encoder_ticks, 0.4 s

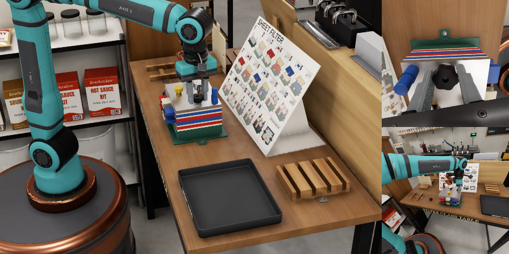R joints 45 -2 105 0 77 -135, 464 -400 136, 0 0 -100, -100 -1 0, 34. Camera -73 -1692 897, 31 79 -52, 92 -39 -4
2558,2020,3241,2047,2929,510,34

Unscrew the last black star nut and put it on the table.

2559,2019,3241,2053,2930,147,44
